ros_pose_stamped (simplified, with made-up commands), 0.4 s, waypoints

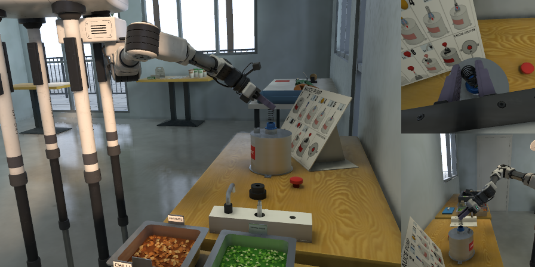R 770 -77 243, 78 -2 -62, -3 -100 0, 23. Base. Camera 519 -1324 467, -1 97 -25, 100 0 -5
pose: {position: {x: 0.7703, y: -0.0766, z: 0.2427}, orientation: {x: 0.901, y: -0.013, z: 0.433, w: 0.006}}
gripper: {position: 0.0228}
base: {forward: 0.0000, left: 0.0000, turn_left: 0.000}

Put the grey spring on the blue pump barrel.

pose: {position: {x: 0.7714, y: -0.0766, z: 0.2259}, orientation: {x: 0.901, y: -0.014, z: 0.433, w: 0.007}}
gripper: {position: 0.0198}
base: {forward: 0.0001, left: 0.0003, turn_left: 0.000}
